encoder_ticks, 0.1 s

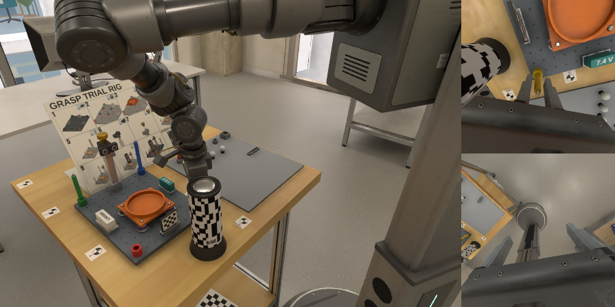R joints 134 35 -89 141 -76 42 -159, 330 -202 489, 0 0 -100, 0 -100 0, 110. L joints 74 85 -127 126 -43 -30 27, 212 477 78, 0 0 -100, 100 -2 0, 24. Torso joints 944. Base. Camera -428 604 601, 80 -28 -53, -34 -94 -1
3572,2449,1030,3651,1188,2528,244,110,2888,3021,600,3485,1555,1712,2360,24,944,0,0,2048

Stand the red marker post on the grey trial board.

3572,2449,1031,3652,1188,2528,245,110,2898,3031,608,3497,1533,1713,2368,24,944,0,0,2048
